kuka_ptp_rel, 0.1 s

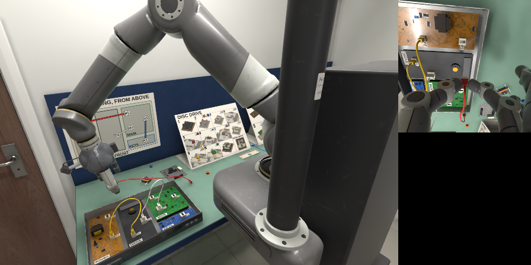R joints -46 37 8 96 -35 65 43, 431 401 964, 6 -20 -98, 100 6 4, 7, tips 0 -16 175, 30 94 176, 0 15 177, -30 95 176. Torso joints 801. Base. Camera -227 402 1380, 82 -44 -37, -49 -87 -5

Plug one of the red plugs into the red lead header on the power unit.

PTP_REL {A1 -2.02, A2 2.88, A3 -0.71, A4 -3.21, A5 -1.63, A6 2.69, A7 0.38}
GRIP(0.0)
